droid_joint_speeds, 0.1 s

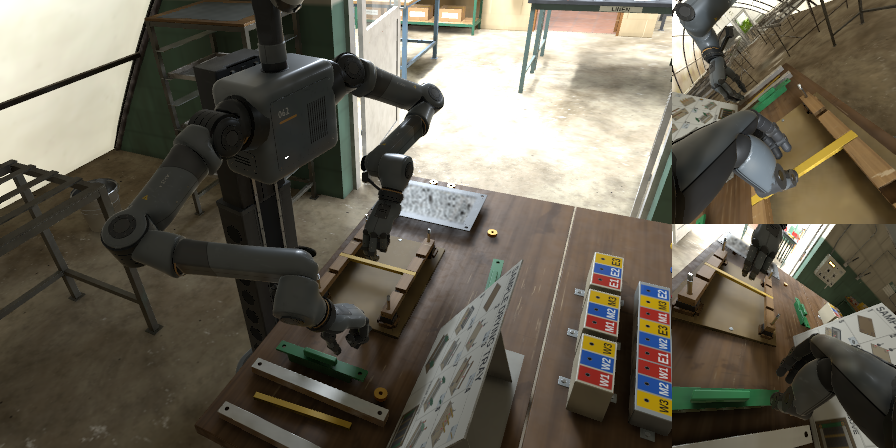R joints 3 70 -16 114 95 -62 -51, 464 -298 107, 0 0 -100, 31 95 0, 24, tips 17 27 124, 25 67 124, 6 67 125, -13 40 67. L joints 33 60 -73 140 42 -49 9, 328 11 96, -1 0 -100, -19 98 1, 27, tips 17 -25 123, 25 -68 125, 6 -68 124, -13 -40 67. Torso joints 737. Base. Camera 920 -827 893, -54 62 -57, 78 62 -6

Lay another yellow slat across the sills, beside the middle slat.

[0.09, -0.01, 0.08, -0.51, 0.46, -0.60, -1.14, 0.74, -0.001, 0.002, -0.010, 0.000, 0.000, 0.000, 0.000, 0.000, 0.000, 0.000, 0.000, 0.000, 0.00, 0.00, 0.00, 0.01, -0.01, 0.00, 0.00, 0.73, 0.000, 0.000, 0.000, 0.000, 0.000, 0.000, 0.000, 0.000, 0.000, 0.000, 0.000, 0.000, 0.000, 0.000, 0.000, 0.00]
